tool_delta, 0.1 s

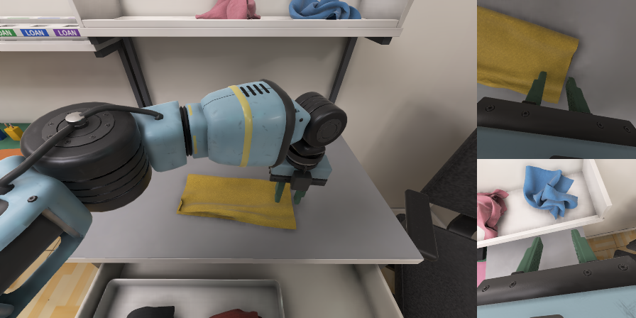R 231 -51 447, 0 71 71, 100 0 0, 50. L 115 375 283, -6 100 -1, 100 6 -7, 35. Base. Head 0 42. Camera 523, 0 67 74, 100 0 0

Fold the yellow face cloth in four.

R500500500 L499502509500501498500 B500500500
